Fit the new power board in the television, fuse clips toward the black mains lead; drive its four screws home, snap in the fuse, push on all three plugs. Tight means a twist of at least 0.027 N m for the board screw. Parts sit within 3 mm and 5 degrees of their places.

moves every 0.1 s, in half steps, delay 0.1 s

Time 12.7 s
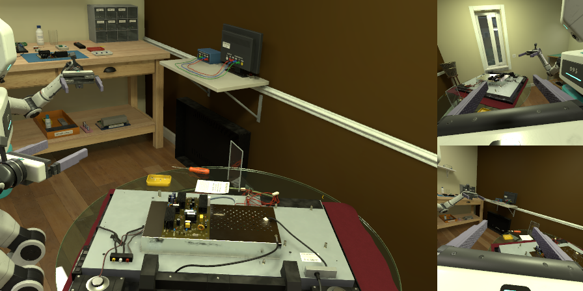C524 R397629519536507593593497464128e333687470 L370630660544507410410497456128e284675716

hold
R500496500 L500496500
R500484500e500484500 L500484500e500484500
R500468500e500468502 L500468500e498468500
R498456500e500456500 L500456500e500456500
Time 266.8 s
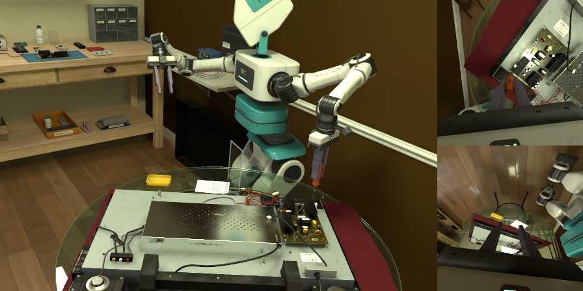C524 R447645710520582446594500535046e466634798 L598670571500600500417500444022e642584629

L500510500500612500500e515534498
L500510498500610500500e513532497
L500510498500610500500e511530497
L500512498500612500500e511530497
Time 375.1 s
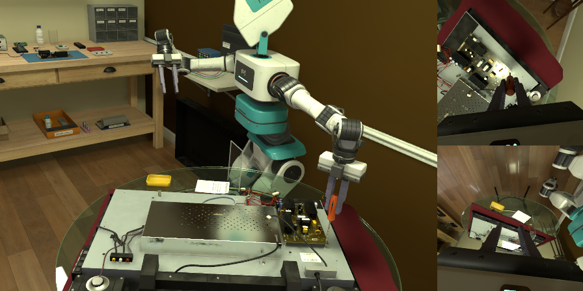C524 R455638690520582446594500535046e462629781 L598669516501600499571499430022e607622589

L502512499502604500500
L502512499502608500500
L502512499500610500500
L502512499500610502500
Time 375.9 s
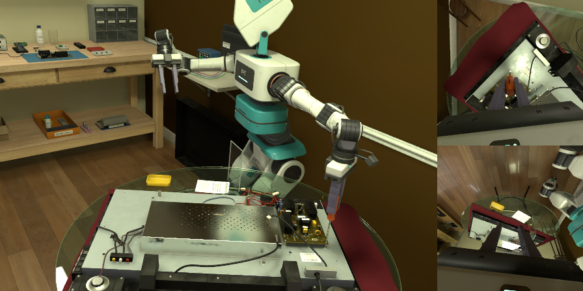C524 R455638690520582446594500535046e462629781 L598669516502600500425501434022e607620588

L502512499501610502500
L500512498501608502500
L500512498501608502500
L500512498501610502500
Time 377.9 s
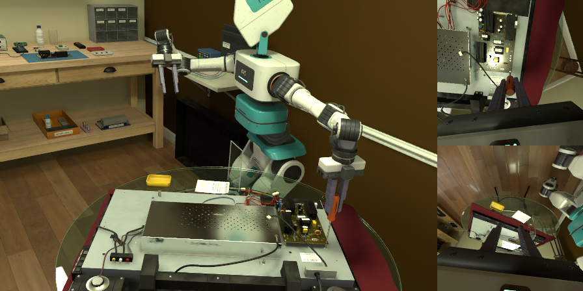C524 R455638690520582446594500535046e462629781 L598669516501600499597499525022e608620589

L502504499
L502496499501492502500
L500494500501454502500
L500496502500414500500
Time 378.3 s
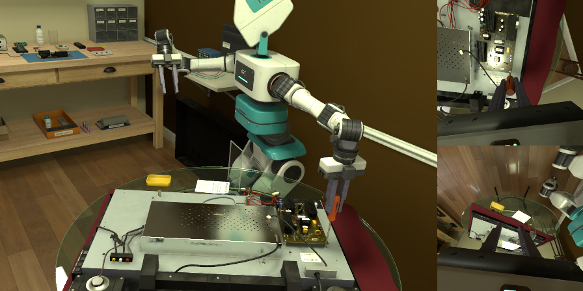C524 R455638689520582447594500535046e462629781 L598668516500600500592500539022e607619589

L500498500500396500500
L500500500500392500500
L500500500500392500500
L500500500500392500500
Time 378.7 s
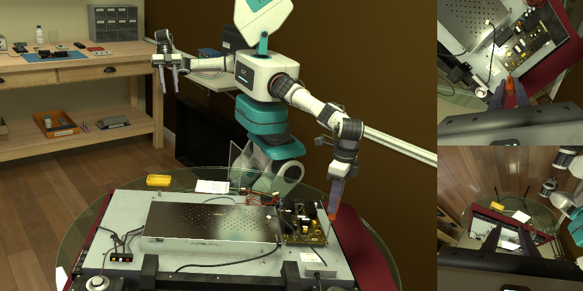C524 R455638689520582447594500535046e462629781 L598668516500600500535500594022e607619589

L498500500500392500500
L498500500498392500500
L500500500498392500500
L502500500500390500500
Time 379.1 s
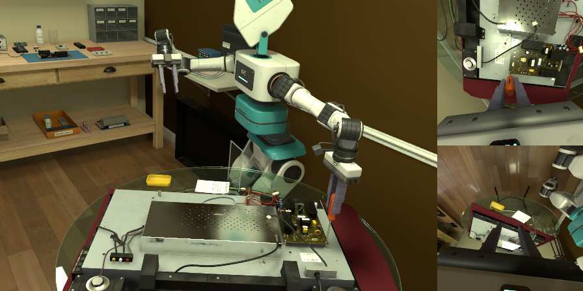C524 R455638689520582447594500535046e462629781 L598668516500600500455500589022e608619589

Re502500500 L500500500500390500500e494504499
L500500498498392500500
L500500500498392500500
L502500500500392500500
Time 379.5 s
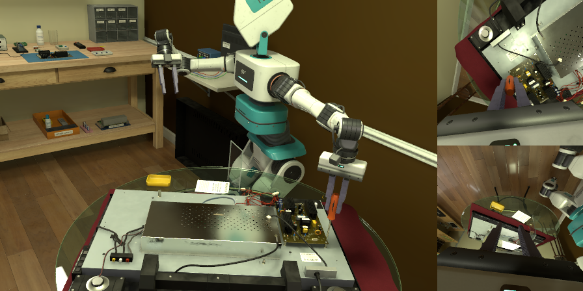C524 R455638689520582447594500535046e462629781 L598668516501600500403501526022e607619589

L500500500500392500500
L500500500500390500500
L498498500500390500500
L500498500500392500500
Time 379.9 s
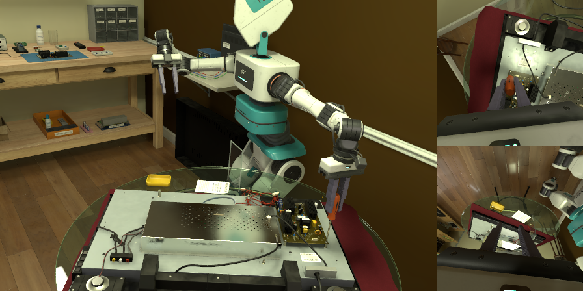C524 R455638689520582447594500535046e462629781 L598668516500600500416500446022e607619589

L500500500498392500500
L500500500498392500500
Re502500500 L500500500500392500500e496506499
L500500500500392500500
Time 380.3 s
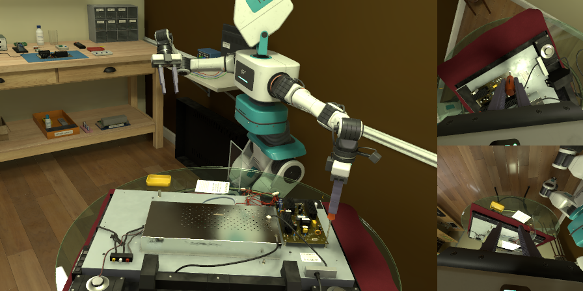C524 R455638689520582446594500535046e462629781 L598668516501600500483500401022e607619589

L500500500500390500500
L500500502500390500500
L500500502500392500500
L500500500500400500500
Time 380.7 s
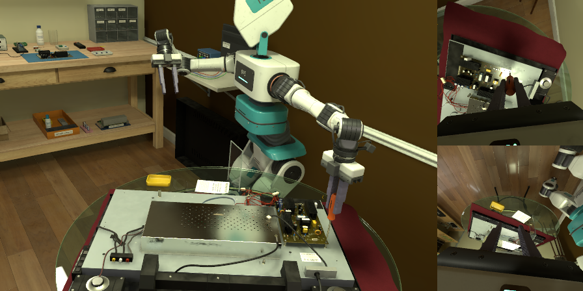C524 R455638689520582447594500535046e462629781 L598668516501600500561500421022e607619589

L500508500500438500500
L500514500500486502500
L502512500500542502500
L502512500502588500500
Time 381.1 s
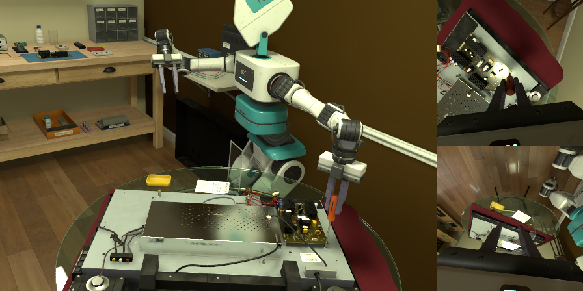C524 R455638690520582446594500535046e462629781 L598669516501600499572499430022e608620589

L500512498502606500500
Re502500500 L502512499502610500500e500508500
L502512499501610502500
L502512499501610502500
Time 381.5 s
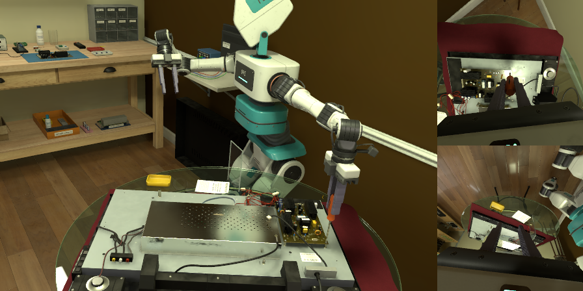C524 R455638690520582446594500535046e462629781 L598669516501600500498500400022e607620589

L502512499501612502500
L500512498501612502500
L500512498501610502500
L500512498501610502500
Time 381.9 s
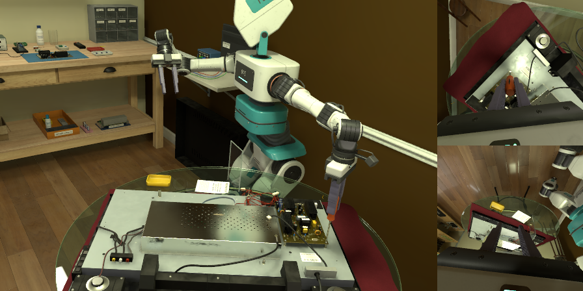C524 R455638690520582446594500535046e462629781 L598669516501600500425501434022e607619588

L500512498501610502500
L502512499501610502500
L502512499501612502500
L500512500501612502500
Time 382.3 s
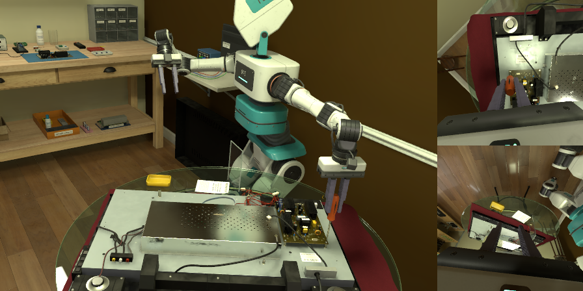C524 R455638690520582446594500535046e462629781 L598669516501600500401501511022e607619589

Re502500500 L500512500501610502500e505512503
L500512498501610502500
L500512498501610502500
L502512499501612502500
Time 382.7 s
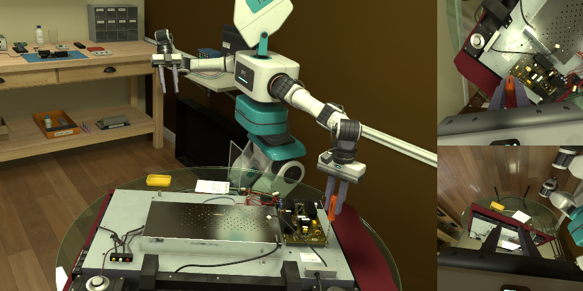C524 R455638690520582446594500535046e462629781 L598669516502600500441501581022e607620589

L502512499501612502500
L502512499501610502500
L500512498501610502500
L500512498503610503500
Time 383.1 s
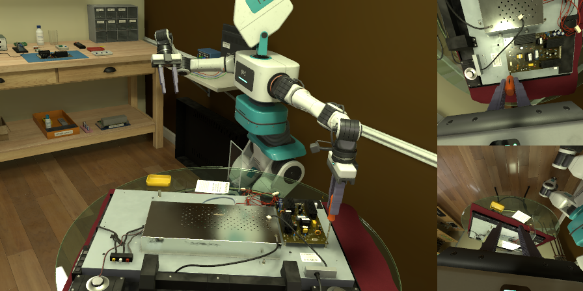C524 R455638690520582446594500535046e462629781 L598669516501600499520500598022e608619589

L500512498503610503500
L502512500501612502500
L502512500501612502500
L502512500501604502500
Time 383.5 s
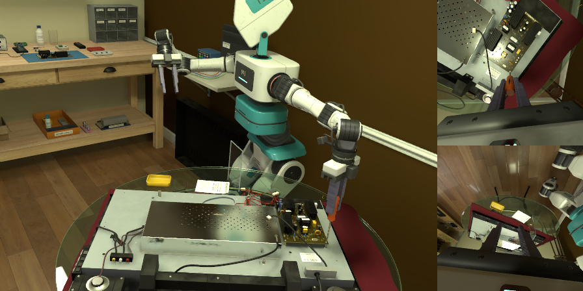C524 R455638690520582446594500535046e462629781 L598669516501600499586499551022e608619589

L500512500501564502500
hold
L500512498501506502500
hold
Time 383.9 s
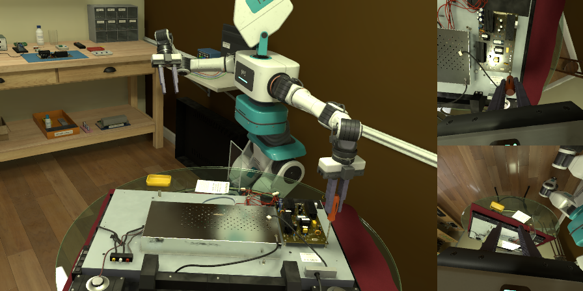C524 R455638690520582446594500535046e462629781 L598669516501600499597499525022e608619589

hold
L500502500
L500494500501492502500
L500492498502454500500
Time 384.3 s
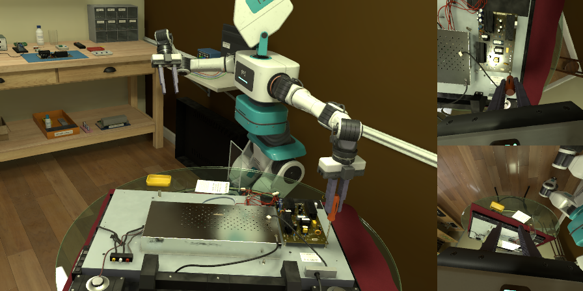C524 R455638689520582447594500535046e462629781 L598669516500600500596500527022e608619589

L500494500500414500500
L500498500498396500500
L502500500500392500500
L500500500500392500500
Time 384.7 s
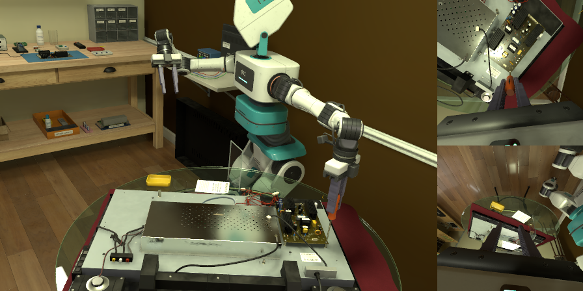C524 R455638689520582446594500535046e462629781 L598668516500600500554500584022e607618589

L498500500500392500500
L498500500498392500500
L500500500498392500500
L500500500500390502500
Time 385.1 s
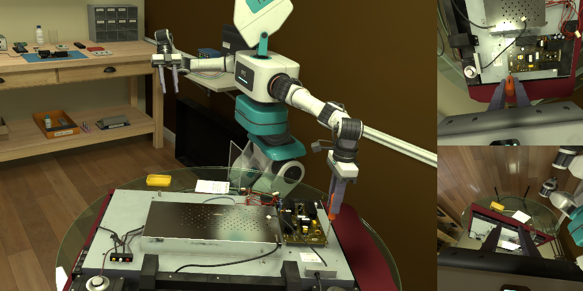C524 R455638689520582447594500535046e462629781 L598668516501600500474500597022e608618589

L500500500500390502500
L500500500500392500500
L500500500500392500500
L500500500500392500500
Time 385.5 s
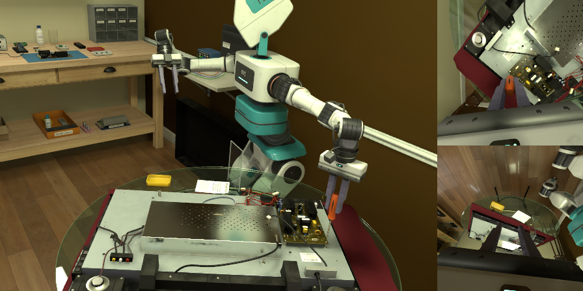C524 R455638689520582447594500535046e462629781 L598668516500600500411500545022e608618589

L500500500500392500500
L500500500500392500500e499504498
L500498500500390500500
L500498500500390500500
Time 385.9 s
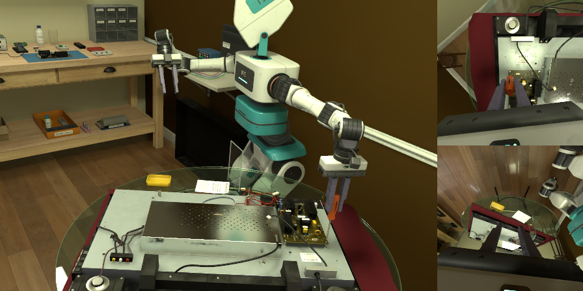C524 R455638689520582447594500535046e462629781 L598668516500600500406500465022e607618589

R500500500498500500500 L500500500500392498500
L500500500500392498500
L500500500500392500500
L500500500498392500500
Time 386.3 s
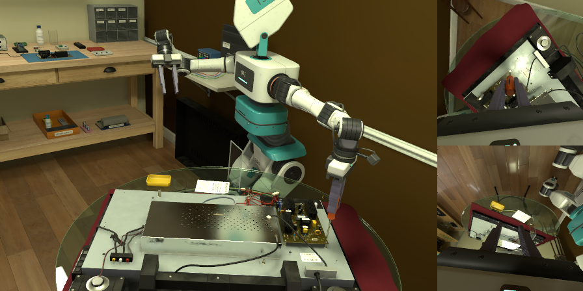C524 R455638689520582446594500535046e462629781 L598668516500600500463500407022e607618589

L500500500500392500500
L500500500500390500500
L500500500500390500500
L502500500500392500500e502502499
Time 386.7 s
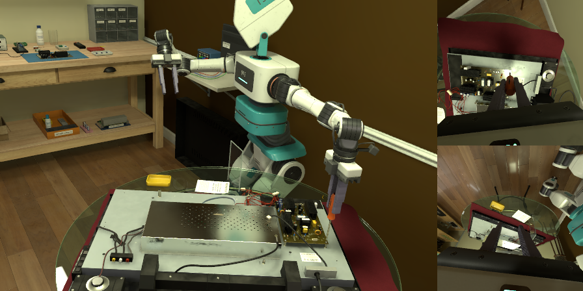C524 R455638689520582446594500535046e462629781 L598668516500600500544500410022e607618589

L500502502500400500500
L500508502500438500500
L500514500500486500500
L502512500500542500500
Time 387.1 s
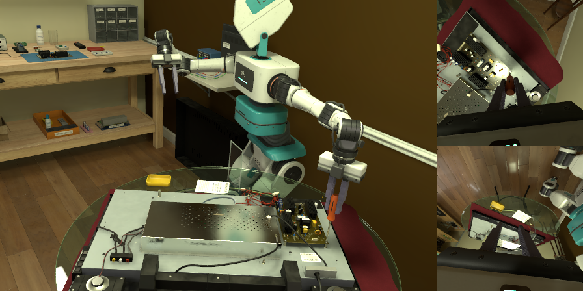C524 R455638689520582446594500535046e462629781 L598669516501600500579499439022e608618589

R500500498 L502510499502586500500
L502510499502606500500
L500510498502610500500e502502499
L500508498502612500500
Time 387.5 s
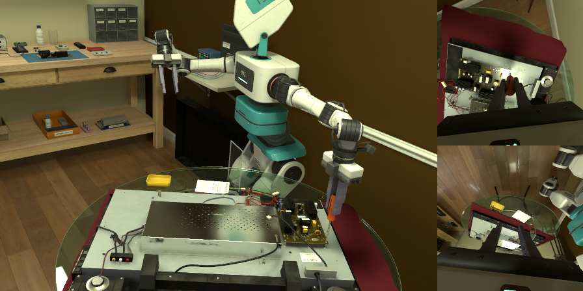C524 R455638690520582446594500535046e462629781 L598669516500600499519499402022e608618589

L500508498502612500500
L500510498502610500500e504502501
L500510498500610500500
L500508498502612500500
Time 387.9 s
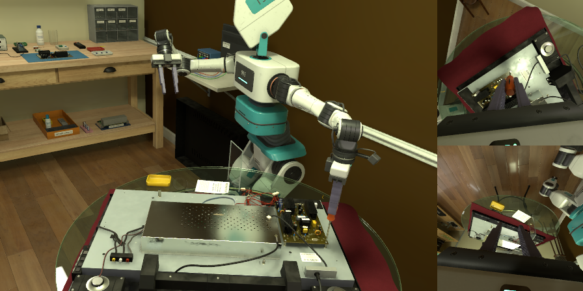C524 R455638690520582446594500535046e462629781 L598669517501600500440500420022e608618589

L500510498501612502500
L500510498501610502500
L500508498501610502500e502502499
Re502500500 L499508498502610500500e498510500
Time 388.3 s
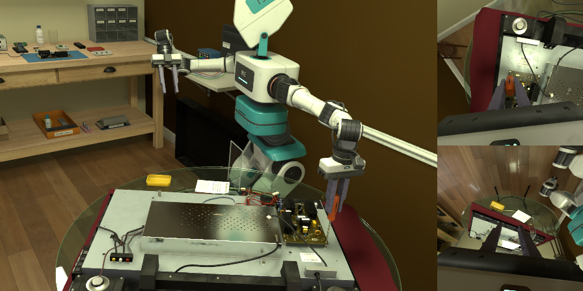C524 R455638689520582446594500535046e462630781 L598669516501600500400501490022e608618589

L499510498502612500500e500508498
L500510498501612502500e502502500
L500508498501610502500e506500501
L500508498501610502500e504502501
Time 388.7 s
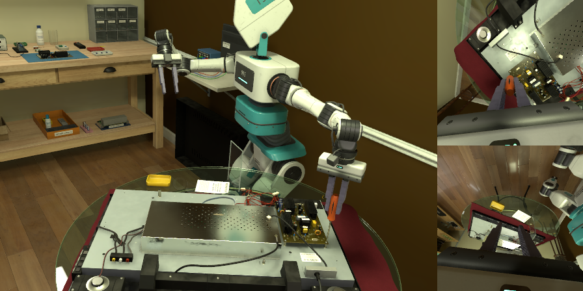C524 R455638689520582446594500535046e462629781 L598669516501600500426501567022e608619589

L500510498501612502500e504502501
L500510500501612502500e504502501
L500508500501610502500e504500501
L500508500502610500500e502500500
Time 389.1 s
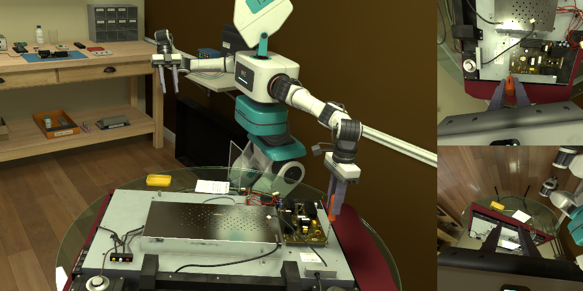C524 R455638689520582446594500535046e462629781 L598669516501600499500501600022e608619589

L500510500502610500500e500500500
L500510500501610502500e500500500
L500510498503612503500e500500500
L500510498504612501500e498500500
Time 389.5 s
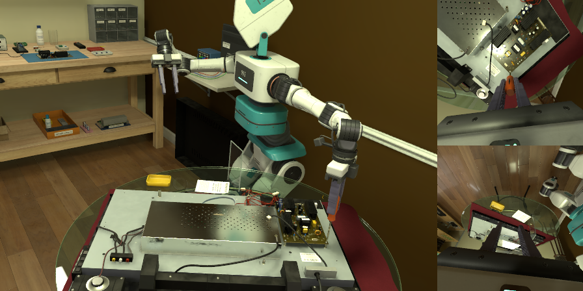C524 R455638689520582446594500535046e462629781 L598669516501600499574500568022e608619589

L500508500502604500500e502500500
L500508500502564500500e504502501
L500510500501522502500e502502500
Le500500500
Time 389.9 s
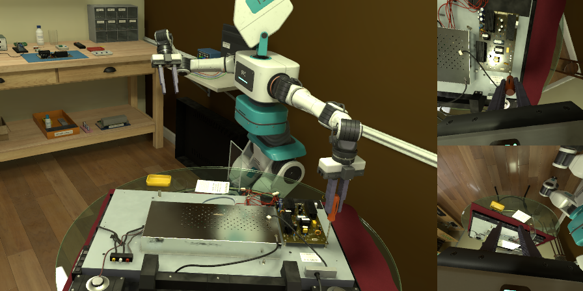C524 R455638689520582446594500535046e462629781 L598669516501600499597499525022e608619589

hold
L500508500
L500502500
L500494500501498502500
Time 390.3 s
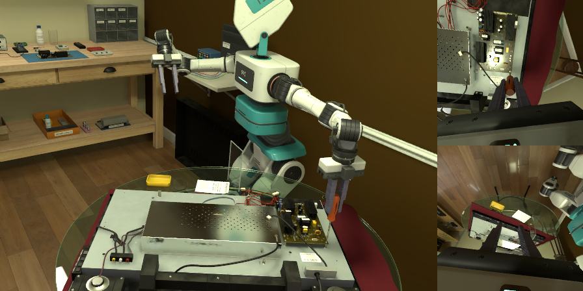C524 R455638689520582446594500535046e462629781 L598669516501600499597500525022e608619589

L500494500502464500500
L502496500500420500500
L500498500500398500500
L500498500500392500500
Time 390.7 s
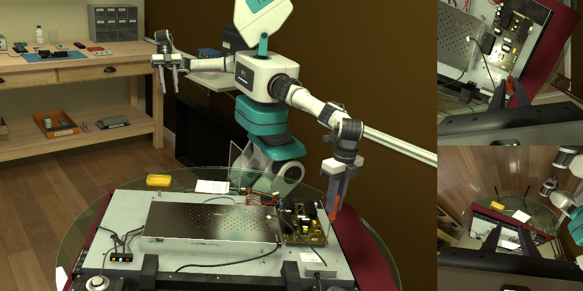C524 R455638689520582446594500535046e462629781 L598668516500600500573500569022e608618589

L498500500500392500500
L498500500498392500500
L500500500498392500500
L500500500500392500500
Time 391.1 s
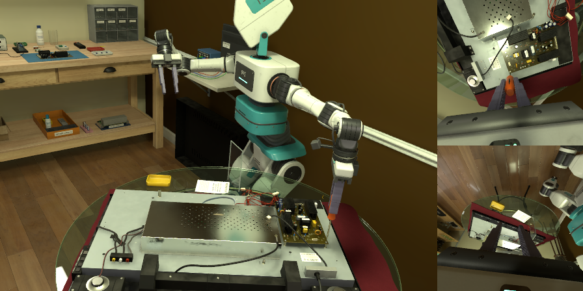C524 R455638689520582446594500535046e462629781 L598668516501600500498500600022e608618589

L500500500500392502500
L500500500500392500500
Re502500500 L502500499500390500500e494506499
L500500500500390500500
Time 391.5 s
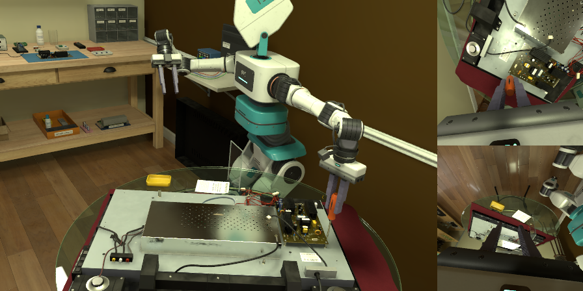C524 R455638689520582446594500535046e462629781 L598668516500600500425500566022e607618589

L498498500498392500500
L500500500499392498500
L500500500500392500500
L500500500500392502500
